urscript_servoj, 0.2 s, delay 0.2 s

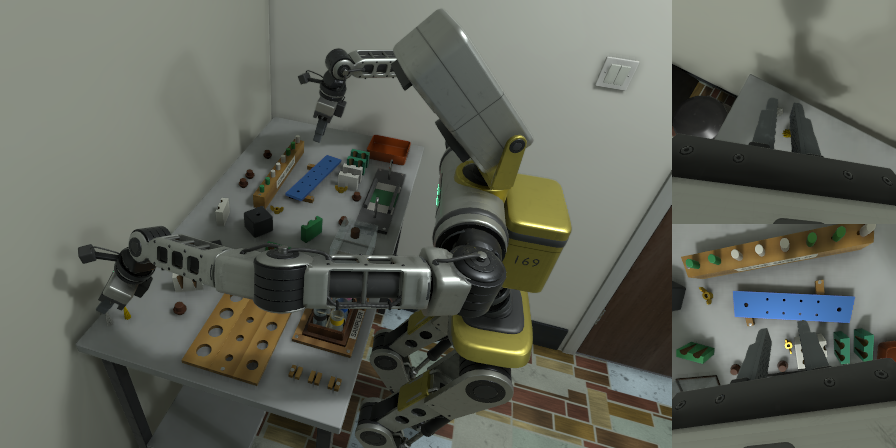R joints 131 71 -122 107 -83 83 33, 438 -360 172, 21 0 -98, 0 -100 0, 32. L joints 95 22 -117 46 -93 46 44, 722 260 67, 57 11 -81, 19 -98 0, 16. Torso joints 385. Base. Camera 179 792 833, 13 -76 -64, -97 -22 6
servoj([2.2848, 1.2416, -2.1304, 1.8642, -1.4416, 1.4507, 0.5716]) # right
rq_move(180) # right
servoj([1.6535, 0.3796, -2.0476, 0.7992, -1.6268, 0.8080, 0.7687]) # left
rq_move(217) # left
set_torso([0.385])
set_base([0.000, 0.000, 0.0000])

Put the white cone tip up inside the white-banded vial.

servoj([1.5967, 0.3455, -2.0369, 0.7146, -1.6167, 0.7749, 0.7311]) # left
set_base([0.000, 0.000, -0.0002])
